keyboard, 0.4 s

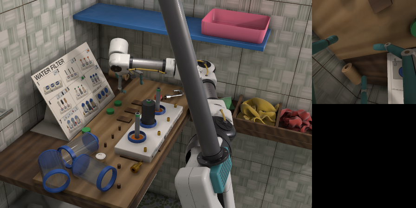R -105 857 1664, 9 86 51, -98 18 -13, 105, tips 0 -73 200, 27 15 201, -63 37 200. Base. Camera 1702, 2 50 87, 100 -5 0

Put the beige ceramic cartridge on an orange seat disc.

> a10 f16 s4 i1 x9 index -10 -5 0
